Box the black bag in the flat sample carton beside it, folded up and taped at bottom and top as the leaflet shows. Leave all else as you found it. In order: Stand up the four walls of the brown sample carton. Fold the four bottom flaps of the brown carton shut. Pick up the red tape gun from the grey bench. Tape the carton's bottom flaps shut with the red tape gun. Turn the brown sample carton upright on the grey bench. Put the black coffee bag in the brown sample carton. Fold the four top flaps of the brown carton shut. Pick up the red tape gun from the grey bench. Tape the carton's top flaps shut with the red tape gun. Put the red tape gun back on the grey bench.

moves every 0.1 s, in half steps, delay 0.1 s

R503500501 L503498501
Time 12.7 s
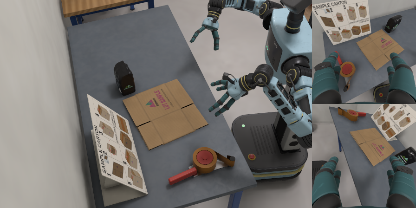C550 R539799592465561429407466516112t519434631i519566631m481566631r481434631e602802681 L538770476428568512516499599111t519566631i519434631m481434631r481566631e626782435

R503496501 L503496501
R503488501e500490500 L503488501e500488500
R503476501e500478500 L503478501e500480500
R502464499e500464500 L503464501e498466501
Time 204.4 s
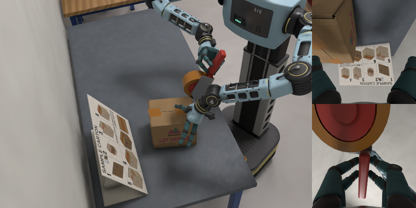C550 R536747495506500400588547505015t518485630i519517630m481514630r481483630e479729602 L502795461442581497506500400111t519594613i519405613m481406613r481591615e606725456

R388420512502500480500i503461473m504467480r503539474
R366410518501500474500i503461473m504467480r503539474 L506498506
R356414519502502470500i503461473m504467480r503539474 L535496534495508498500
R350424519501504466500i503460472m504467480r503539474 L568492567491518493500
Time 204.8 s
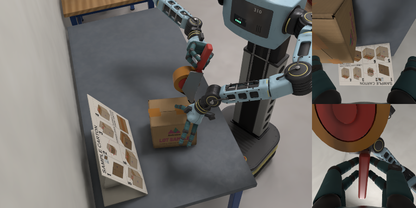C550 R519736497506501400593536506015t518485630i519517630m481514630r481483630e481722621 L502795461442581497506500400111t519594613i519405613m481406613r481591615e607724456

R343442518501508461500i503460472m504467480r503539474 L584490600490522489500
R340464516502510457500t499521490i503461472m504467480r503539474 L578486617491520486500e517472494
R338492517501510455500i503461473m504467480r503539474e510510528 L528486622497508484500e466478512
R338522517500512453500i503461473m504467480r503539474e511552519 L471486614500494483500e412484533
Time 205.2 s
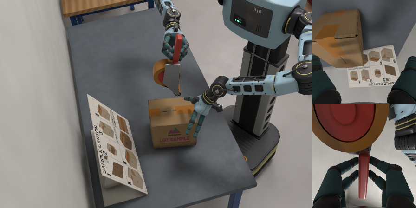C550 R494727499503501400599515503015t517485630i519516630m481514630r481483630e485722631 L513794475446584498496495400111t519594613i519405613m481406613r481591615e611721455

R343554518502512453500i503461473m504467480r503539474e510578509 L416488598506482481500
R347580518504514452500i503461473m504467480r503539474e511596502 L385488581510474480500
R381566519499512462500i503461473m504467480r503539474 L400490559511478483500
R429540517i503461473m504467480r503539474 L439492538
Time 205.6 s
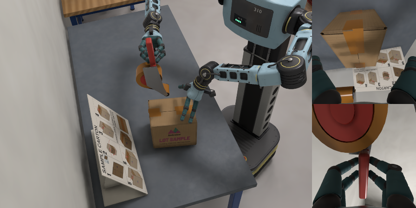C550 R474733500499502400600494499015t517484630i519516630m481514630r481483630e485730631 L504792488454588496502497400111t519594613i519405613m481406613r481591615e596720461

R474514509497506491500i503462473m504467480r503539474
Ri503462473m504467480r503539474
Ri503462473m504467480r503539474
Ri503462473m504467480r503539474
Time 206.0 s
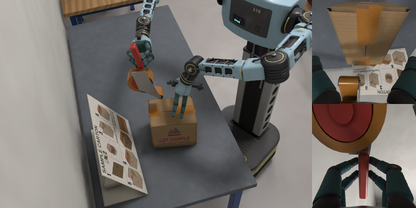C550 R464739502496501400599484496015t517484630i519515630m481514630r481483630e487737632 L496792493458591496508500400111t519594613i519405613m481406613r481591615e588721467

Ri503462473m504467480r503539474
Ri503462473m504468480r503539474
R504496501500500500500t500523489i503462473m504468480r503539474
R506494500i503462473m504467480r503539474
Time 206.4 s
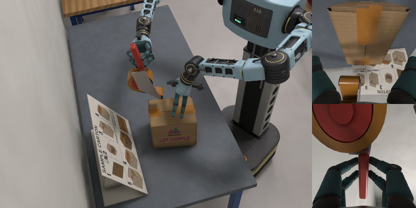C550 R464739502495501400599484495015t517484630i519515630m481514630r481483630e487737632 L496792493458591497508500400111t519594613i519405613m481406613r481591615e588721467

Ri503462473m504467480r503539474
Ri503462473m504467480r503539474
R504496501i503462473m504467480r503539474
Ri503462473m504467480r503539474
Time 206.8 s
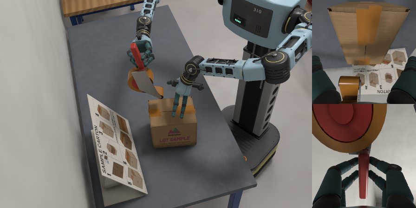C550 R464739502495501400599484495015t517484630i519515630m481514630r481483630e487737631 L496792493458591497508500400111t519594613i519405613m481406613r481591615e588721467

Ri503462473m504467480r503539474
R504496501500500500500i503462473m504467480r503539474
R503500501i503462473m504467480r503539474 L504510499
R494506502499500496500i503462473m504467480r503539474 L501542496500504500500
R488512502500502494500i503462473m504467480r503539474 L498570494500508500500
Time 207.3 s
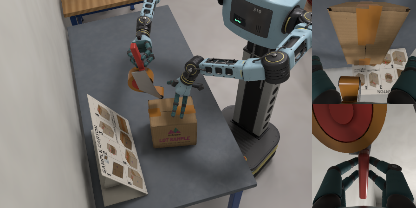C550 R464739502495501400599484495015t517484630i519515630m481514630r481483630e486736631 L496792493458591497508500400111t519594613i519405613m481406613r481591615e588721467

R484516503500502494500i503462473m504467480r503539474 L499580496
R482518502500502494500i503462473m504467480r503539474 L501572497t500499501i500502502m500502502r500498502
R482518504500502494500i503462474m504467480r503539474 L504560499t500495504i500508507m500508507r500492507
R484518503499504492500i503462474m503467480r503539474 L504546501t500491506i500509506m500509506r500490506
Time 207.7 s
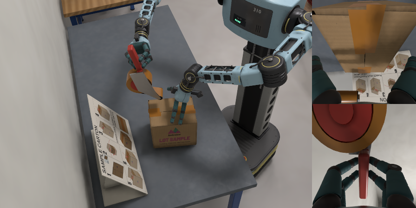C550 R462741502495501400598480494015t517484630i519515630m481514630r481483630e487739631 L495803492458591498505500400111t519594613i519406613m481407614r481591615e587728468

R482518504499504492500i503462474m503467480r503539474 Lt500488507i500511507m500511507r500489506
R484518502499502492500i503462474m503467480r503539474 L510514499499506503500t500488507i500510505m500510505r500492504
R482518502499502492500i503462474m503467480r503539474 L524506496500518506500t500498501i500501501m500502501r500499500
R480520503500502494500i503462474m503467480r503539474 L538506493501532510500t501497502i500506504m500502501r500498501e541498466
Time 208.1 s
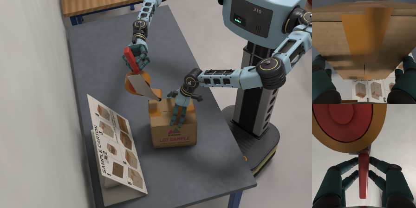C550 R459744503493501400597476493015t517484630i519515630m481515630r481483630e487741630 L495808492458591498504499400111t518586619i519414619m481418622r481580623e586730469

R482520502500504494500i503462474m503467480r503539474 L549504489503542514500i500507505m500501501
R485520501500504494500i503462474m503467480r503539474 L548498487503540514500t500498501i500506504m500501501r500499501
R485520499499504492500i503462474m503467480r503539474 L537490491t500499500i500501501r500501500
R484520502499502492500i503462474m503467481r503539474 L523472494502512506500t501500500i500500501m500511507r500491506
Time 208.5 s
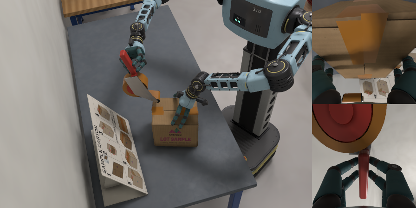C550 R455748503492501400596473492015t517484630i519515630m481515630r481483630e487743629 L500808491453588506487499401111t518586619i519412618m481420623r481579623e593730463

R482520502497502492500i503462474m503467481r503539474 L510444499i500501500m500515508r500487508
R483520506498502494500i503462474m503467481r503539474 L507420502i500500499m500515507r500486507
R489516504498502494500i503462474m503467480r503539474 L511410500i500498498m500513503r500486503
R491512503i503462474m503467480r503539474 L517412500m500510501r500488501
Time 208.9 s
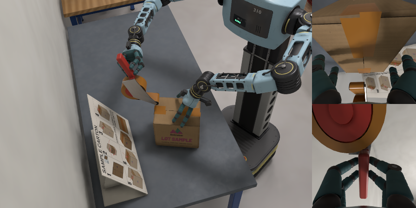C550 R452751503491501400595469491015t517484630i519515630m481515630r481483630e488746628 L502802490451587509482500402111t519586619i519413618m481432630r481568630e597727461

R494510502501502496500i503462474m503467480r503539474 L520414497m500513500r500488500e525458487
R494510500501502496500i503462474m503467480r503539474 L518426498m500513500r500488500e522462490
R490512501500502494500i503462474m503467480r503539474 L515448499m500513500r500488500e511470496
R488518502500502494500i503462474m503467480r503539474 Li500501500m500507500r500493500
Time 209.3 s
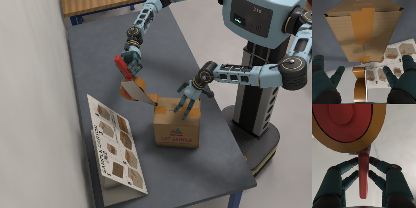C550 R450754503490501401594466490015t517484630i519515630m481515630r481483630e489747627 L505788490451587509482500402111t519586619i519411617m481447631r481554631e601720459

R484518503500502494500i503462474m503467480r503539474 Lt500491505i500513508m500513501r500487501
R484520503500504494500i503462474m503467480r503539474 Lt500497501i500503501m500503500r500498500
R486520503498502494500i503462474m503467480r503539474 Lt500488508i500512508m500503500r500497500
R486520503497504492500i503462474m503467480r503539474 Lt500488508i500511507
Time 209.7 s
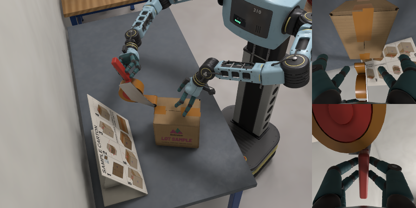C550 R447757504489501401592463489015t517484630i519515630m481515630r481483630e489749627 L505785490451587509482500402111t519581622i519418621m481458631r481542632e602718458

R486520503497502492500i503462474m503467480r503539474 Lt500488508i500511507
R484522503499504492500i503462474m503467480r503539474 Lt500487505i500513507
R484522503i503462474m503467480r503539474 Lt500487502i500513504
R484522503500504494500i503462474m503467480r503539474 Lt500489501i500512503
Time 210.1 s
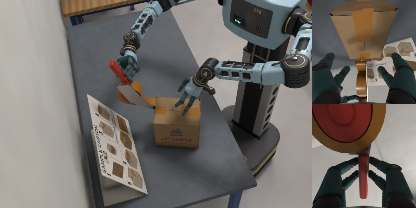C550 R444761504488501401591459489015t517484630i519515630m481515630r481483630e489752625 L505785490451587509482500402111t519567630i519429628m481458631r481543631e602718458

R486520503500502494500i503462474m503467480r503539474 Lt500489500i500513501
R486520503499502492500i503462475m503467481r503539474 Lt500489500i500512500
R486520503497502492500i503462475m503467481r503539474 Lt500489500i500511500
R486522503497504492500i503462475m503467481r503539474 Lt500491500i500511500
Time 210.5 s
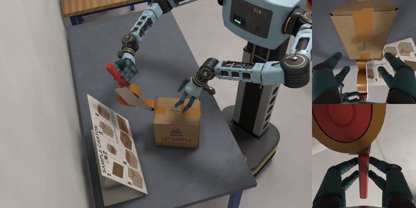C550 R441764504487501401589456487015t517484630i519515630m481515630r481483630e490754624 L505785490451587509482500402090t519551631i519445631m481458631r481543631e602718458

R485522501497504492500i503462475m503467480r503539474 Lt500496500i500509500
R485522501i503462475m503467480r503538474 Lt500497500i500504500
R486520503500502494500i503462475m503467480r503538474 Li500504500
R486520503500502494500i503462475m503467480r503538474 Lt500489499i500515499m500517498r500483498
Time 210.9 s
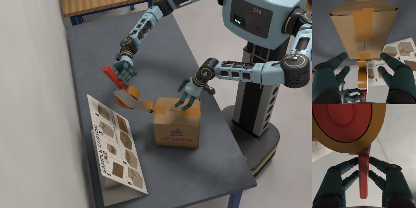C550 R438768505485500401587453487015t517484630i519515630m481515630r481484630e490756621 L505785490451587509482500402071t519543631i519456631m481458631r481543631e602718458

R486520503499504492500i503462475m503467480r503538474 Lt500499500i500501500m500500499r500499500
R486522503499504492500i503462475m503467480r503538474 Li500499500m500497500r500503500
R486522503497504492500i503463475m503467480r503538474 Li500495500
R488520502498502494500i503462475m503467480r503538474
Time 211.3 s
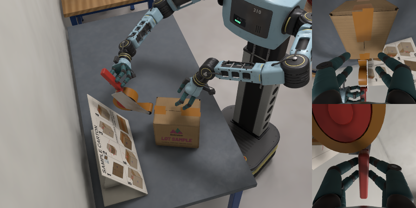C550 R435772505484500401585450486015t517484630i519515630m481515630r481484630e490758619 L505785490451587509482500402063t519540631i519460631m481462631r481538631e602718458

Ri503463475m503467480r503538474
R498504501i503463475m503467480r503538474
Ri503463475m503467480r503538474
Ri503463475m503467480r503538474
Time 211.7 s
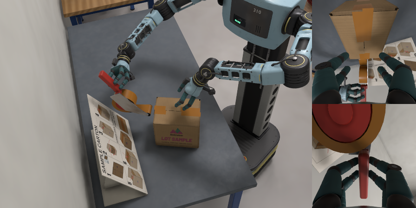C550 R433775505483500401584447486015t517484630i519515630m481515630r481484630e491759618 L505785490451587509482500402066t519541631i519459631m481458631r481542631e602718458

Ri503463475m503467480r503538474
Ri503463475m503467480r503538474
Ri503463475m503467480r503538474
Ri503463475m503467480r503538474
R506494500i503463475m503467480r503538474 L506498498
Ri503463475m503467480r503538474
Ri503463475m503467480r503538474
Ri503463475m503467480r503538474
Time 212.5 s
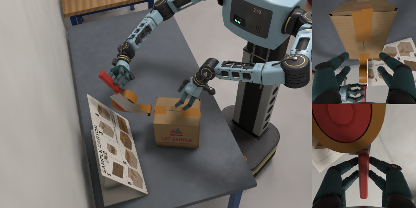C550 R433775505483500401584447485015t517484630i519515630m481515630r481484630e491759618 L506785490451587509482500402066t519541631i519459631m481458631r481542631e602718458

Ri503463475m503467480r503538474
Rt500523488i503463475m503467480r503538474
Ri503463475m503467480r503539474
Ri503463475m503467480r503539474
R501502502499500498500i503463475m503467480r503538474 L504510501
R494510502499502496500i503463475m503467480r503538474 L504526501
R490516501498502494500i503463475m503467480r503538474 L504542501
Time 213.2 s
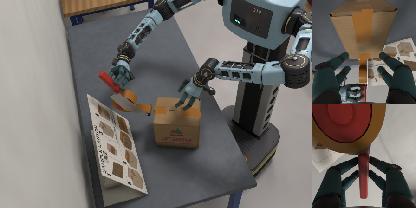C550 R433776505483500402583447485015t517484630i519515630m481515630r481484630e491759617 L506786490451587509482500402066t519541631i519459631m481458631r481542631e602718458

R488520502499502492500i503463475m503467480r503538474 L504552501
R490514501500502494500i503463475m503467480r503539474 L504556501
Ri503463475m503467480r503539474 L504556501
R501500502i503463475m503467480r503538474 L504552501
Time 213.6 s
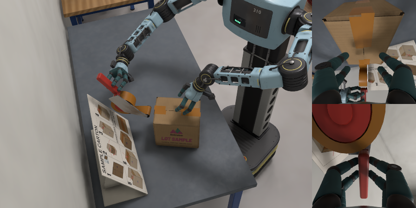C550 R431779505482500402582444485015t517484630i519515630m481515630r481484630e491760615 L505794490451587509482500402066t519541631i519458631m481458631r481542631e601722458

Ri503463475m503467480r503538474 L504544501
Ri503463475m503467480r503538474 L504536501
Ri503463475m503467480r503538474 L504530501
Ri503463475m503467480r503538474 L504522501
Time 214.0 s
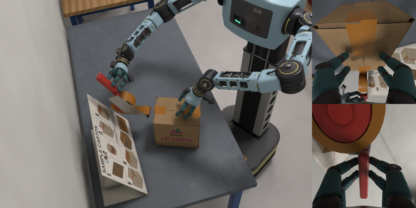C550 R430779505481500402581444484015t517484630i519515630m481515630r481484630e491760615 L506801490451587509482500402066t519541631i519458631m481458631r481542631e600726459

Ri503463475m503467480r503538474
Ri503463475m503467480r503538474 Lt500501500
Ri503463475m503467480r503538474 Li500499500
Ri503463475m503467480r503539474
Ri503463475m503467480r503539474
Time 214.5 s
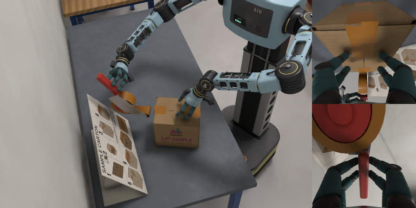C550 R430779506481500402582444484015t517484630i519515630m481515630r481484630e491760615 L506802490451587509482500402067t519542631i519459631m481458631r481542631e600727459

Ri503463475m503467480r503538474
Ri503463476m503467480r503538474 Li500498501
R501496497i503463476m503467480r503538474
Ri503463476m503467480r503539474
Ri503463476m503467480r502539474
Ri503463476m503467480r502539474
Ri503463476m503467480r502538474
Ri503463476m503467480r502538474 Li500497501
Ri503463476m503467480r502539474
Ri503463476m503467480r502539474
R507502495499498498500i502463476m503467480r502539474 Li500497500
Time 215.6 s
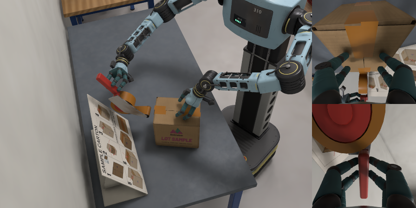C550 R430779505481500402582444484015t517484630i519515630m481515630r481484630e491760615 L506802490451587509482500402067t519542631i519459631m481458631r481542631e600727459

R520512484498494494500i502463476m503467480r502539474
R532520478499492490500i502463476m503467480r502538474
R537520478497494484500i502463476m503467480r502538474
R533514486498496482500i502463476m503467480r502538474 Li500496500
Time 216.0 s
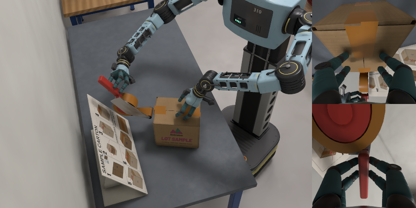C550 R433781503484500401580442487015t517484630i519515630m481515630r481484630e491761613 L506802490451587509482500402067t519542631i519459631m481458631r481542631e600727459

R525508493i502463476m503467480r502538474
Ri502464477m503466480r502538474
Rt501525488i502466477m503466479r502538474
Ri502467478m503466480r502537474
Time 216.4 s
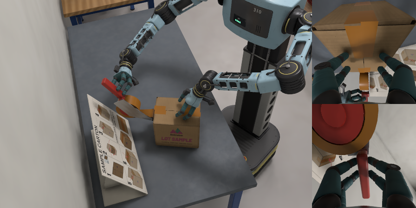C550 R436783502485500401577437488015t516482630i519513630m481516631r481484630e492762613 L506802490451587509482500402067t519542631i519458631m481458631r481542631e600727459

Ri502467478m503466480r502537474 Lt500502500i500496501
Rt501526488i502467478m502466479r502537474
R506496498498500494500i502467478m502466479r502537474
R506492498499500490500i502467478m502466479r502537474
R504482499497500486500i502467478m502465479r502537474
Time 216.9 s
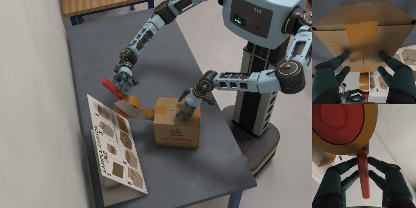C550 R436783502485500401577437489015t517482630i519513630m481516630r481485630e492762613 L506802490451587509482500402067t518542631i519459631m481458631r481542631e600727459

R504466501i502467478m502465479r502537475
R506448500499500492500i502467478m502465479r502536475 Li500495500
R513434500500500500500i502467479m502465479r502536475
R518428498501500508500i502468479m502464479r502536475
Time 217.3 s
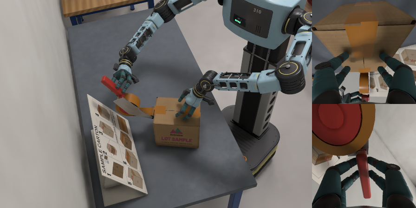C550 R436778502485500401575435489015t516482630i519513629m481516631r481485630e491761615 L506802490451587509482500402067t518542631i519459631m481458631r481542631e600727459

R524432496502500516500i502468479m502464479r502536475
R530438496502500525500i502467479m502465479r502536475
R534446494504498528500i502467479m502465479r502536475
R537452496505498532500i502467478m502465479r502537475
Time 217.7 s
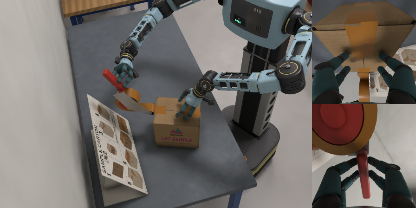C550 R439768501485500401582444488015t517482630i519514630m481516630r481485630e490757619 L506802490451587509482500402067t518542631i519458631m481458631r481542631e600727459

R535456496503500533500i502465477m502465479r502537475
R540458494504500537500t501525488i502465476m502465479r502537475 Li500495501
R557456493504500541500i502464476m502465479r502537475
R575456490505500545500i502464476m502465479r502537475
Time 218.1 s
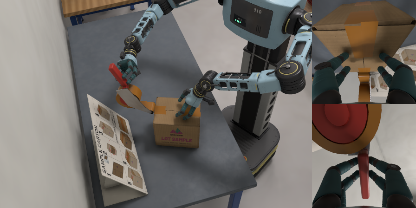C550 R445762501485500401591460486015t517483630i519515630m481516630r481485630e489754622 L506802490451587509482500402067t518542631i519458631m481458631r481542631e600727459

R593462488506500547500i502464476m502465479r502537475 Li500494500
R605470486506500547500i502464476m502465479r502537475 Lt501502500
R615478483505498545500i502464476m502465479r502537475
R619482483507498542500i502464476m502465479r502537475
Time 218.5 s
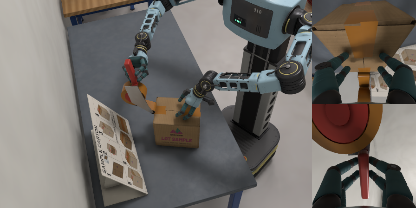C550 R458756499485500401597484485015t517484630i519515631m481516630r481485630e490753626 L506802490451587509482500402067t519542631i519458631m481458631r481542631e600727459

R621488482505498538500i502464476m502465479r502537475
R609494485504498530500i502464476m502464479r502536475
R577500490i502465477m502464479r502536476 Lt500502501
Ri502465476m502464479r502536475
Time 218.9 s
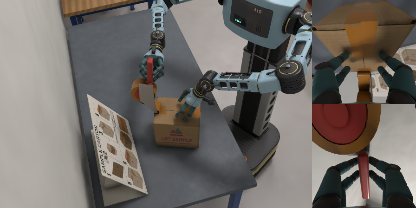C550 R475754496485500401599505485015t517484630i519515631m481516631r481485630e489751627 L506802490451587509481500402067t519542631i519459631m481458631r481542631e600727459

Ri502463476m502464479r502537475 Li500493500
R506502498i502464476m502464479r502536475
Ri502464475m502464478r502536475 Lt501502500
Ri502464475m502464478r502536475
Ri502463475m502464478r502536475 L503502501
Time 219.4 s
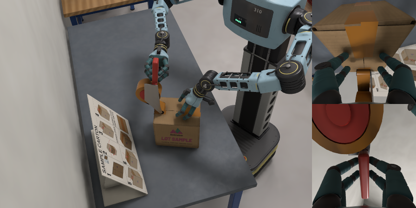C550 R479754496485500401599507485015t517484630i519515631m481516631r481485630e489751627 L506802490451587509482500402068t518542632i519458631m481458631r481542631e600727459

Ri502463475m502464478r502536475 L503486501
Ri502463475m502464478r502536475 L503470501e503478497
Ri502464476m502464479r502536476 L502458499501500502500t500501499i500499500
Ri502464476m502464479r502536476 L502462487t500510499i500492500m500488500r500512500
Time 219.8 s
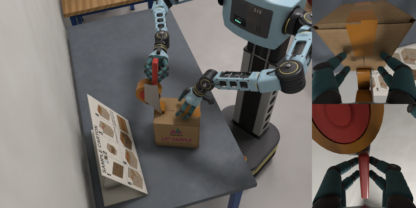C550 R478754496486500401599506486015t517484630i519515631m481516631r481485630e489751627 L505800490451587509482500402075t519544632i519453631m481458631r481542631e600726459

Ri502464475m502464478r502537475 L498476454500498506500t499512500i500491500m500486500r500514500
Ri502463475m502464478r502536475 L493490422501496510500i500493500
Ri502463475m502464478r502536475 L491500397502496512500
Ri502463475m502464478r502536475 L490504387503494514500t500501500
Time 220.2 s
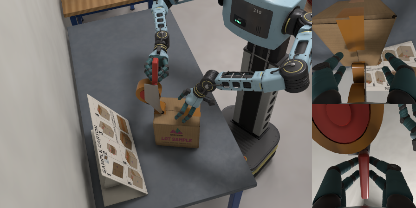C550 R478754496486500401599506486015t517484630i519515631m481516631r481485630e489751627 L505796483449585509483500401094t518555631i519445631m481446631r481554631e602724458

Ri502463475m502464478r502536475 L490504383503494514500
Ri502463475m502464478r502536475 L491510397502494512500e518524496
Ri502463475m502464478r501536475 L494522428e503520501
Ri502463475m502464478r501536475 L497536463e498522505
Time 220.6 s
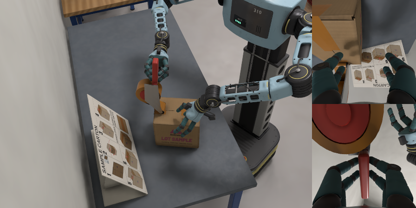C550 R479754496486500401599506486015t517484630i519515631m481516631r481485630e489751627 L502797466443582509485501401094t518556631i519445631m481445631r481556631e607728456

Ri502463475m502464478r501536475 L502548487e492526507
Ri501463475m502464478r501536475 L503546497
Ri501463475m502464478r501536475 L504534499
Ri501463475m502464478r501536475
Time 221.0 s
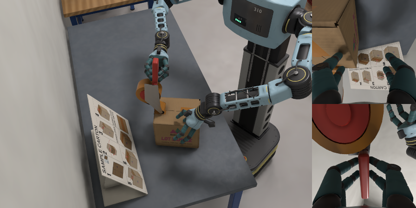C550 R479754496486500401599506486015t517484630i519515631m481516631r481485630e490751627 L502802462442581509486501401095t518556631i519444631m481445631r481556631e606731457

Ri501463476m502464479r501536476
Ri501463475m502464478r501536475
Ri501463475m502464478r501536475 L503522501
Ri501463475m502464478r501536475
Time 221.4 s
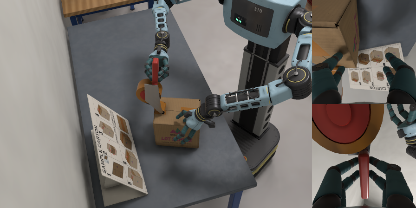C550 R479754496486500401599506486015t517484630i519515631m481516631r481485630e490751626 L502802462442581511487504401095t518556631i519444630m481445631r481556631e606732457

R512500498502500506500i501463476m502464479r501536476
R544498493503500516500i501463476m502464479r501536476
R576498488504500524500i501463475m502464479r501536476
R605500484504500530500i501463474m501464478r501536475
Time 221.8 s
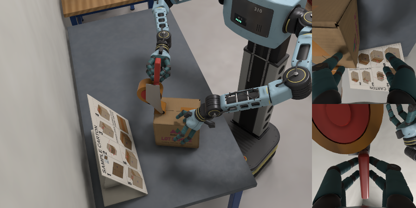C550 R482754495486500401598510486015t517484630i519515631m481516631r481485630e489750626 L502802462442581511486504401095t518556631i519444630m481445631r481556631e606733457

R621504482504500535500i501463474m501464478r501536475 Li500500502
R636510482506498540500i501463474m501464478r501536475
R644516481507498542500i501463475m501464479r501536476
R648520479507498542500i501463475m501464479r501536476
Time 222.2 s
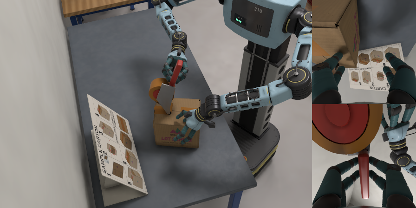C550 R500754493485500401595529486015t517484630i519515630m481516631r481485630e488752622 L502802462442581511486504401095t518556631i519444631m481445631r481556631e606733457

R650522479505500538500i501463475m501464478r501536476
R648522479505500532500i501463475m501464478r501536476
R648522481504498528500i501463475m501464478r501536476
R644522481504498524500i501463475m501464478r501536476
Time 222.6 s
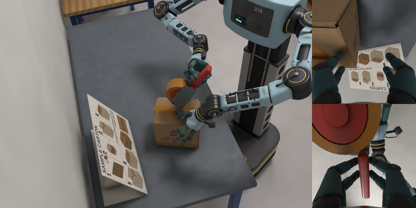C550 R523758489485500401586549487015t517484630i519515630m481517631r481485630e491760610 L502802462442581512486504401095t518556631i519444631m481445631r481556631e606733457

R638522483504498522500i501463475m501464478r501535476e551558412
R628524484503500520500i501464475m501464478r501535476e555552417
R616524486504500522500i501464475m501464478r501535476
R602524487502500525500i501464475m501464478r501535477
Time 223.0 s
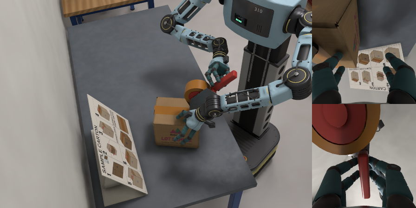C550 R544762486485500401578561488015t517483630i519515630m481517631r481486630e498770597 L502802462442580512486504401095t518556631i519444631m481445631r481556631e606733457

R590526489503498527500i501464475m501464478r501535477
R578528492503498527500i501464475m501463477r501535476
R565530492504498524500i501464475m501463477r501535476
R551536495504500522500i501463476m501464478r501536477 Li500501500
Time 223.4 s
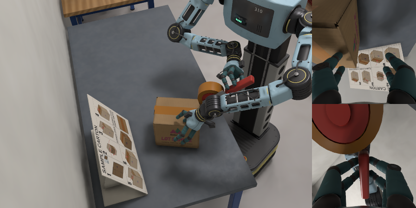C550 R558766484485500401568572490015t517485629i519517630m481516631r481485630e507775587 L502802462442580512487504401095t518556631i519444631m481445631r481556631e606733457

R535538496503500520500t501522489i501462475m501464478r501536476
R519538500502500518500
R505534502504498522500 Li500502501
R499526503504498530500i501462475m501464478r501536477
